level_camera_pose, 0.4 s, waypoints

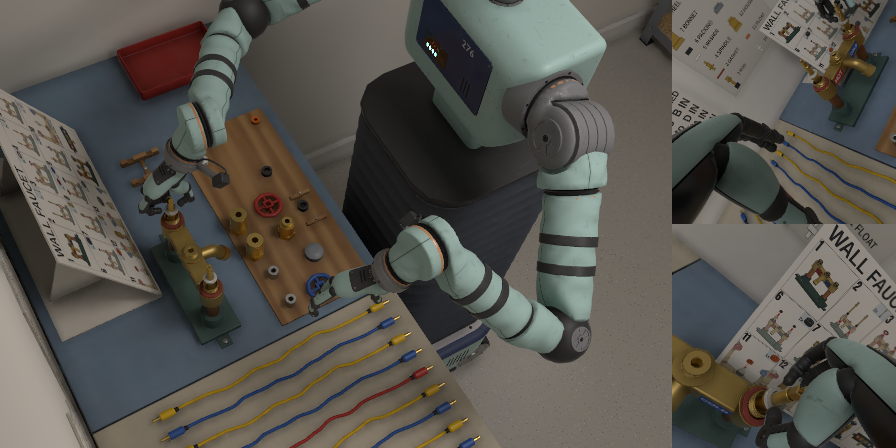R -165 1290 784, 16 99 2, -92 16 -35, 16, tips 14 20 91, 14 59 92, 5 37 62. L 129 1213 582, 0 100 0, 98 0 17, 81, tips 13 10 103, 18 -89 104, 3 -90 105. Base. Camera 1458, 8 86 51, 100 -9 0
R459823446516599502408516465016t500500500i500500500m500500500 L532803396500600500598500517081t500500500i500500500m500500500 B500500500

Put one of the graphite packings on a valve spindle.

R459803446516599502408516465016m500500501
